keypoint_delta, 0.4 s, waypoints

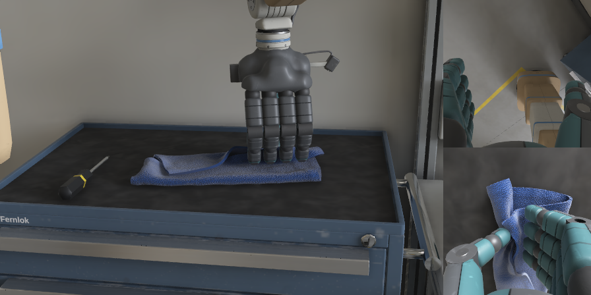R 89 366 1087, 2 100 -4, 5 -4 -100, 21, tips 0 -25 180, 43 22 183, 14 22 183, -14 22 183, -43 22 183. L -932 309 862, 0 100 0, 82 0 57, 156, tips 0 97 180, 43 -93 183, 14 -93 183, -14 -93 183, -43 -93 183. Camera 407, -1 32 95, 100 3 0

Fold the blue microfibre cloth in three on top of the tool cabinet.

R500493497500499487499500513t500507500i500492500m500492500r500492500l500492500 L500500500
